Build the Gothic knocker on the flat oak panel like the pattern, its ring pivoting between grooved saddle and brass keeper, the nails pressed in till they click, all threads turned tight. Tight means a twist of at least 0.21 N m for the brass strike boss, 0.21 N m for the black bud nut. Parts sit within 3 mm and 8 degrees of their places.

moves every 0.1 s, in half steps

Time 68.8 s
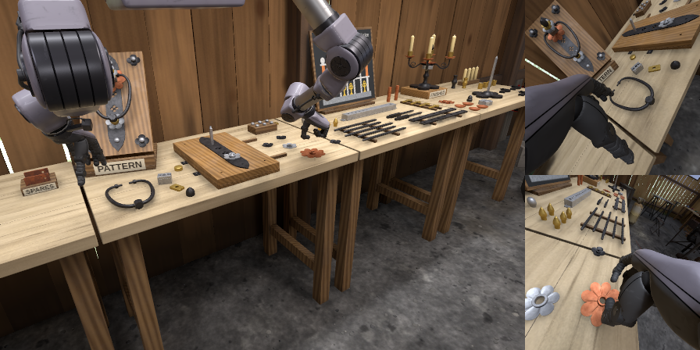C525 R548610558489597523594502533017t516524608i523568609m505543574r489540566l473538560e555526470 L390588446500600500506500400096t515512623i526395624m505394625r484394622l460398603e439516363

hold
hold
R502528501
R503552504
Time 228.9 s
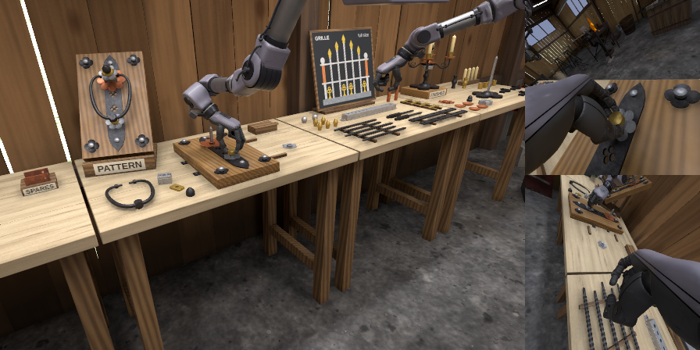C525 R621573587500600500401500512007t515531609i522561610m505544574r489540566l473537560e710488553 L472609531510599491402511515022t515475625i522437626m505438625r488457555l472460551e500537494

L500500500500494500500t500499500i500501500m500501500
L502498496507470508500t500501500i500499500m500499500
L501496494514444518500
L501496494509416513500t501500500i500500499m500499500
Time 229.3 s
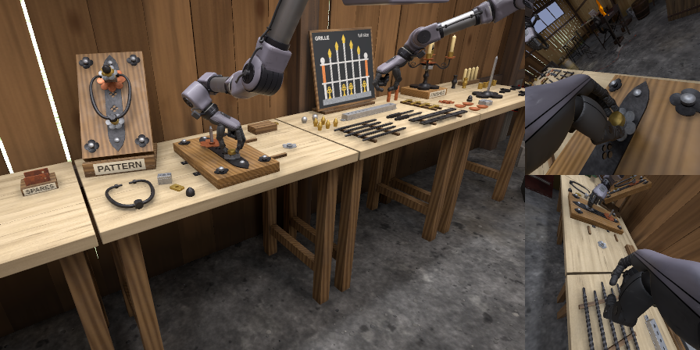C525 R621573587500600500401500512007t515531609i522561610m505544574r489540566l473537560e710488553 L472608531505600497400505495026t515477625i522435627m505436626r488457555l472460551e501539483

L499498497504396506500t501501500i500499500
L496498498502386501500t501504499i500495499m500497499
L499500497502384501500t500505500i501490499m500492499r500502505l500502504
L500500496502386501500t499503500m500491499r500501505l501502505
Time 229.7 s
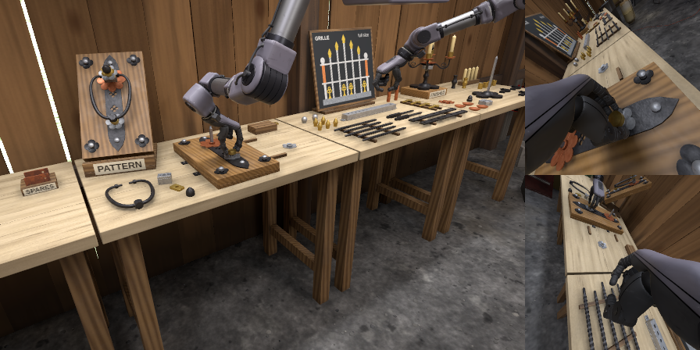C525 R621573587500600500401500512007t515531609i522561610m505544574r489540566l473537560e710488553 L472608531502600500426502433031t516479624i522433626m505433626r488457555l472460551e503537457

L501500498502386501500t499499500i500496500m500494499r500501505l501502506
L502500501502386501500i500501500m500499500r500501506l500501505
L504500502502386501500t500497500m500502500
L504500502503388504500r500501504
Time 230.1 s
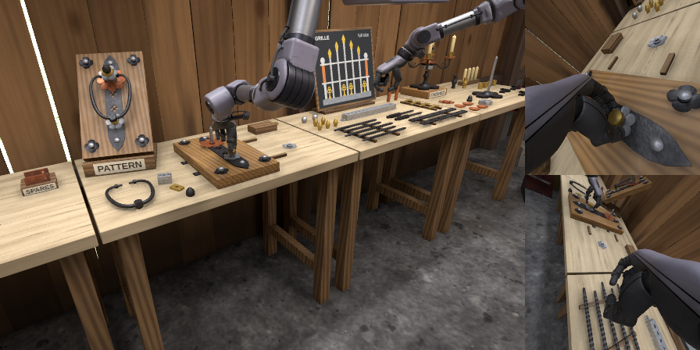C525 R621573587500600500401500512007t515531609i522561610m505544574r489540566l473537560e710488553 L472608530501600501510501401037t515479624i523427625m505427625r489460564l473463559e520538444

L501500503501390503500i500501500r500500502
L501500503501388503500
L501500503498388504500
L501502503498388504500
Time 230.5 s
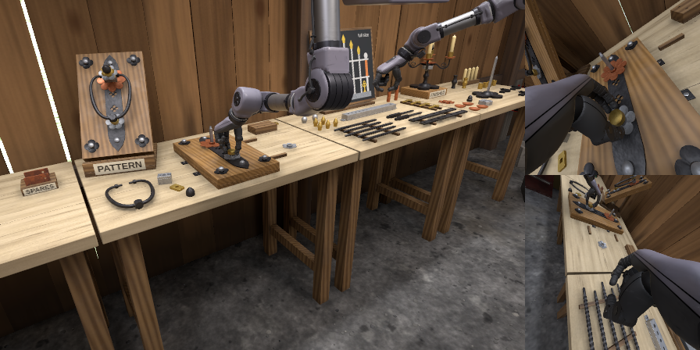C525 R621573587500600500401500512007t515531609i522561610m505544574r489540566l473537560e710488553 L472608530500600501579501439034t515478625i523428625m505428625r489460566l473463559e542543454

L500504504498388504500t500498500i500501500
L500504504498402504500t500495500i500505500m500504501
L499502502498422504500t500495500
L500500500498454504500t500495500i500505500m500505500
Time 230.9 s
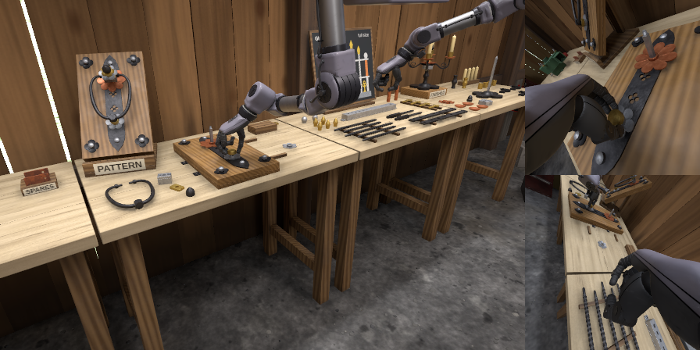C525 R621573587500600500401500512007t515531609i522561610m505544574r489540566l473537560e710488553 L472609531498600500600502505028t515474625i522432625m505431626r489460566l473463559e549545470

L500500500499486502500t500498500i499505500m500506500
L500500500500522500500t500500499i500501500m500506500
L500500500500552500500m500503500
L501502498500580500500t501490498i500505499m500502499
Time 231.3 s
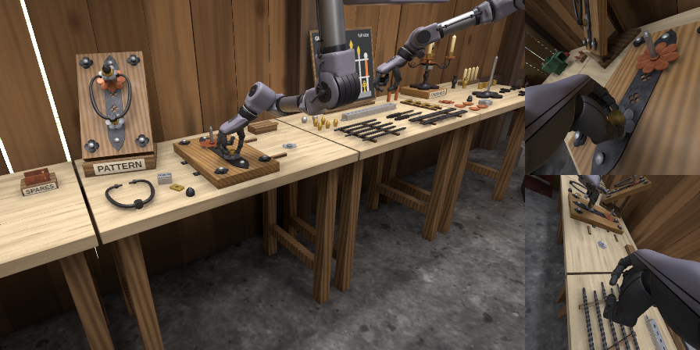C525 R621573587500600500401500512007t515531609i522561610m505544574r489540566l473537560e710488553 L472609531497600500600503494025t515475624i522433626m505436626r489460566l473463559e549545468

L501502498501598498500t501483496i499509498m500504497r500500497l500500498
L501500498501606498500t501485497m500505497
L500500500500608500500t501485496i499510497m500507497r500500497l500500497
L500500500503612499500t501484496i499511497m500509497r500500497
